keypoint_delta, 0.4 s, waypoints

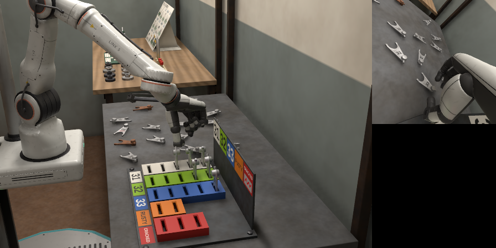R -10 611 1327, 18 98 -3, 41 -5 91, 30, tips 23 31 155, 23 102 157, 8 62 105, -14 57 93, -30 56 84. Base. Camera 665, -1 38 92, 100 2 0

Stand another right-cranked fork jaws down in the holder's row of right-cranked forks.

R554524514456502519465505504t500500500i500500500m500500500r500500500l500500500 B500500500
